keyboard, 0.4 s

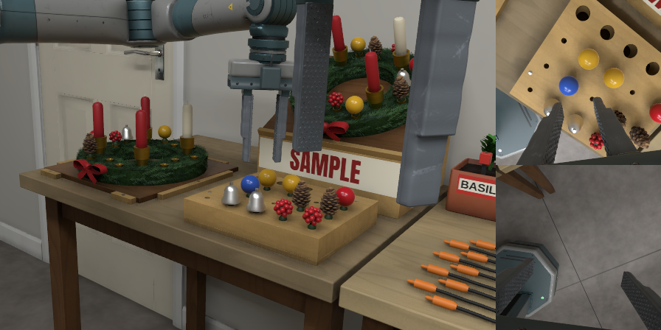R 81 90 361, 0 100 0, 38 0 -92, 128. L 34 224 893, -1 100 0, 99 1 15, 44. Base. Camera 358, 1 26 96, 100 -4 0

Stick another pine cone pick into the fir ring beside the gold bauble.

R> s1 L> d45 f4 s28
